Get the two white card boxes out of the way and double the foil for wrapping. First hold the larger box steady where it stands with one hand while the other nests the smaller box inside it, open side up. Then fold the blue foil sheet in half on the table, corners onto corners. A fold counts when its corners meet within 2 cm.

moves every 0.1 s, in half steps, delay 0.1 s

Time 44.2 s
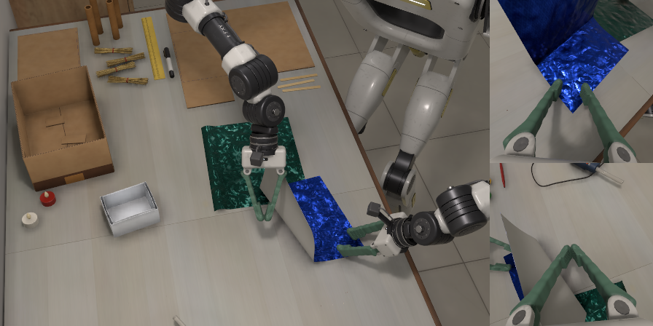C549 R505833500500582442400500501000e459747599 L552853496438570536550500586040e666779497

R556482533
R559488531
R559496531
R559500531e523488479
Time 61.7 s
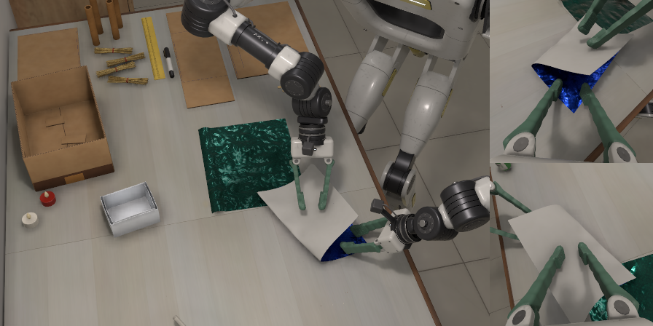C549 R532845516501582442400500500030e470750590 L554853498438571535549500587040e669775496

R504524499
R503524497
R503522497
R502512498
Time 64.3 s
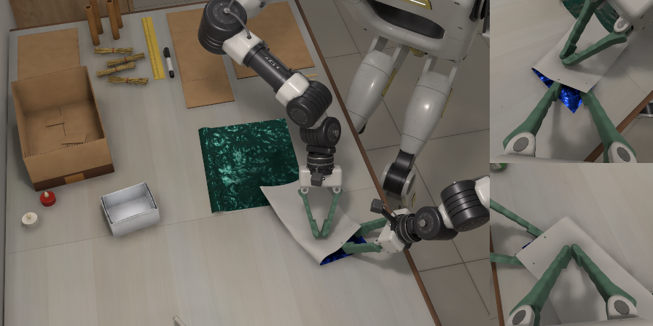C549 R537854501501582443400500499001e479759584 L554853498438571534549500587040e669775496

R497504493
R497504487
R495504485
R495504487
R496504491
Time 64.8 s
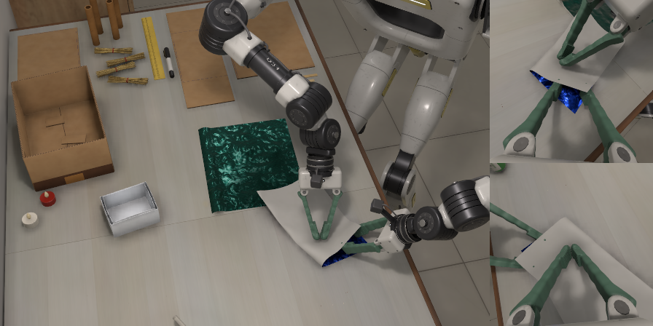C549 R537854500501582443400500499001e480759583 L554853498438571534549500587040e669776496

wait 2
R497506497
hold
R495506497
R493506496
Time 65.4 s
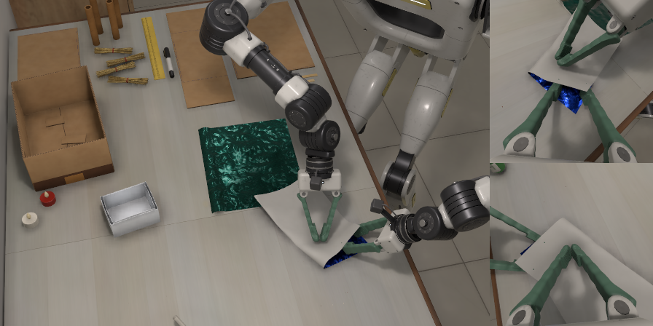C549 R536854498501582443400501499001e480759583 L554853498438571534549501587040e669776496

R489506495
R489506495
R491506496
hold
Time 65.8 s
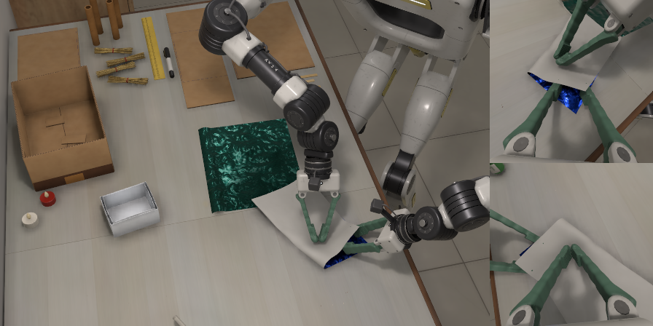C549 R536854498501582443400501499000e480759583 L554853498438571534549501587040e669776496

hold
L504500501
L508492500
L523490489
L540492476
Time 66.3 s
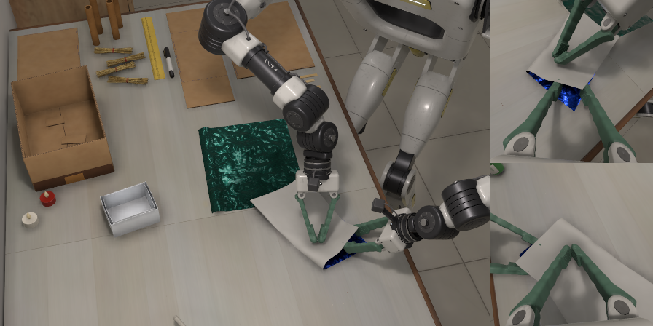C549 R535854497501582443400501499000e480759583 L555853498438571535549500587040e670775496

L554496467
L557494466
L550468470
L532442474500502500492
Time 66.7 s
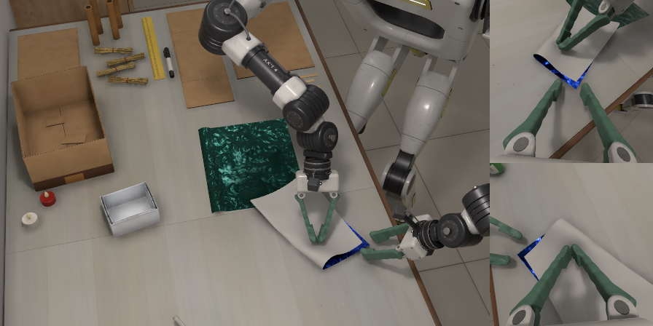C549 R535854497501582443400501499001e480759583 L567851491438571534549500587040e677772498

R498506502 L493438468498508498500
L450450456497514495481
L418470453497518493500
R496506499 L405488458497522493484e342452475
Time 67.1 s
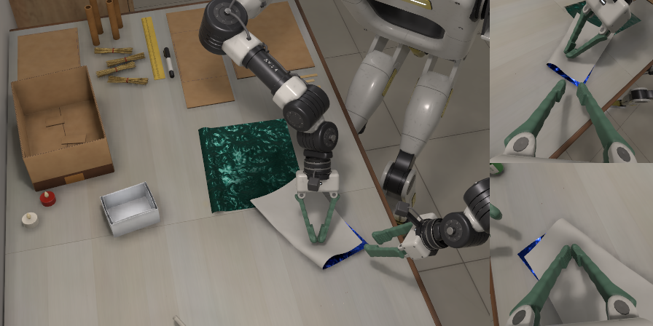C549 R535854498501582443400500499001e480759583 L563839483442572537555501584021e673765495

Re502496498 L400504478495522493500e335456488
L398510496493520492487e341468506
L413516513495518495500e367482516
R500506502 L435516516495512497500
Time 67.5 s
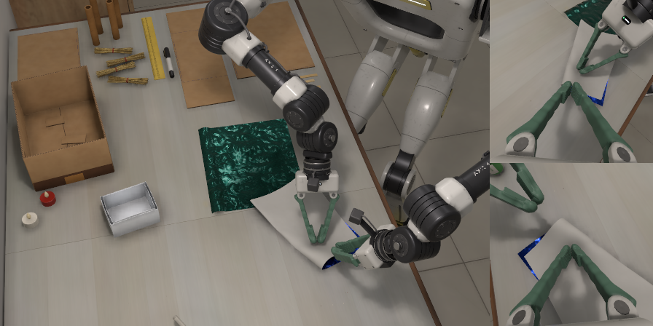C549 R535854497501582443400500499001e480758583 L542839480452575544568500574000e639757492

L465510509497506497500
hold
L498500500
hold
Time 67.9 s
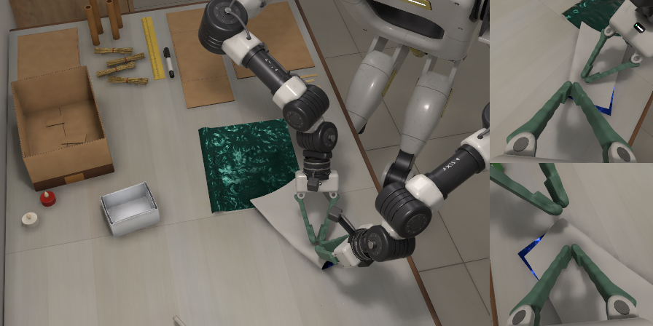C549 R535854497501582442400500499001e480758583 L535841482455577545571500571000e625756495

hold
hold
L500520500
L500538500
L500546502
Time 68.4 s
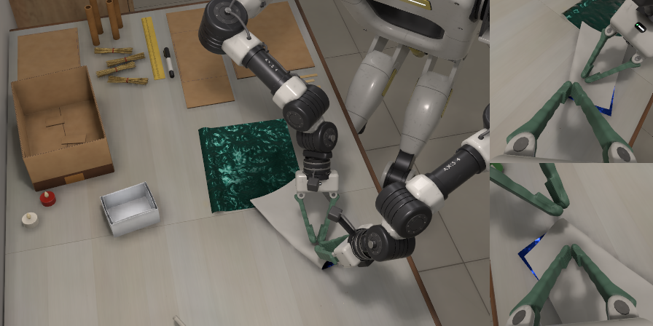C549 R535854497501582442400500499001e480758583 L535841482455577545571500571000e625757495

L500542500
L500536500
L498526500
L496524499
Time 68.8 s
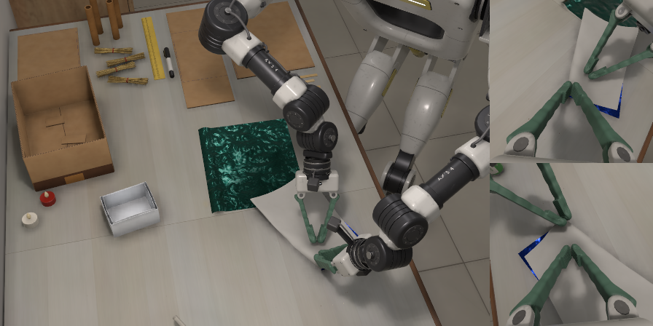C549 R535854497501582443400500499001e480758583 L535851482455577545571500571000e623762496

L496522499
hold
hold
L500506498
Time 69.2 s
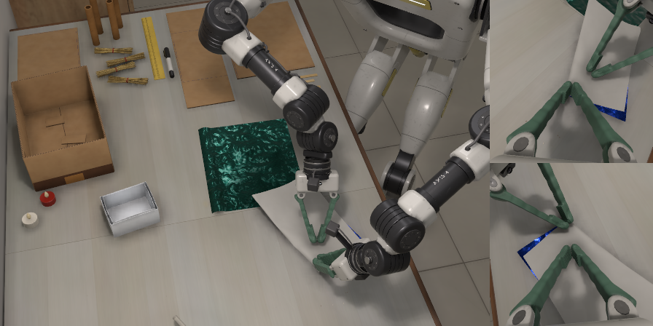C549 R535854498501582443400500499001e480758583 L535854482455577545571500571000e621764497

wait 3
R498494500
R498482500
R498466498
R497458497
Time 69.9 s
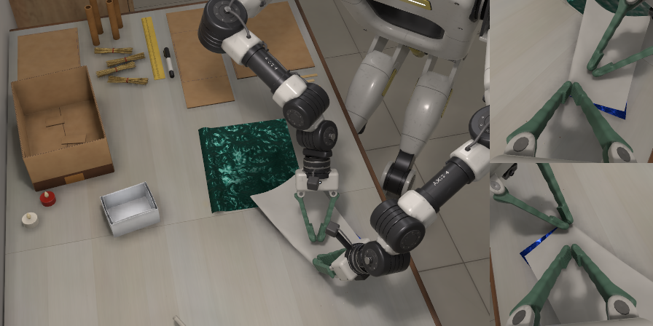C549 R534853498501582443400500499001e480757583 L535854482455577545571500571000e621764497

R477460491496500501500
R457470482494498501500
R451482481494498499500
R459492483494500499500 L500506500
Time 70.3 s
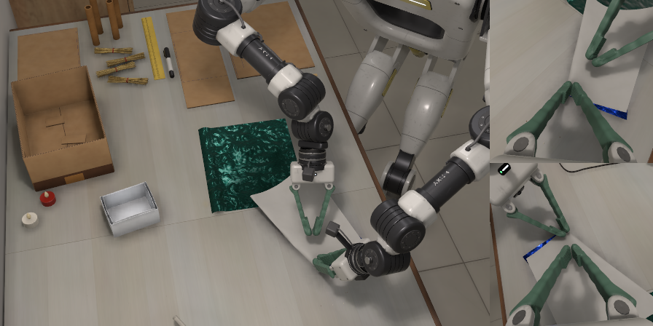C549 R530844496501580441400500499001e476752585 L535854482454577545571500571000e621764497

R478498489
R493500496
hold
hold
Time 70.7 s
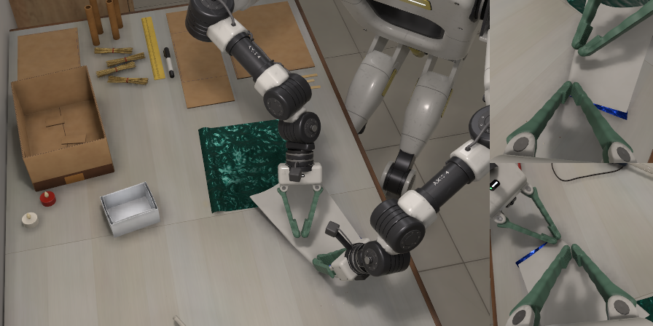C549 R524843493501579439400500499001e472752588 L535854482455577545571500571000e621764497

hold
hold
hold
R500520498
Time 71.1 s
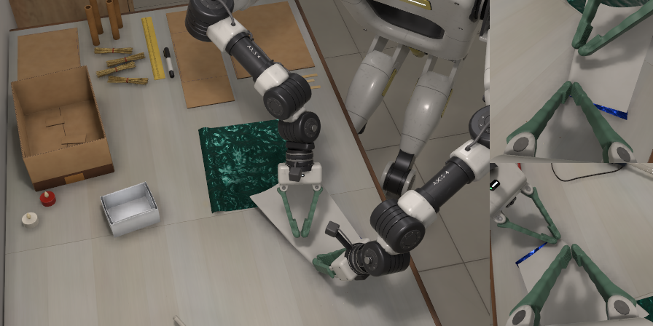C549 R524843493501579439400500499001e472752588 L535854482455577545571500571000e621764497

R498540498
R498544498
R498536498e505514497
R498532498e505512497
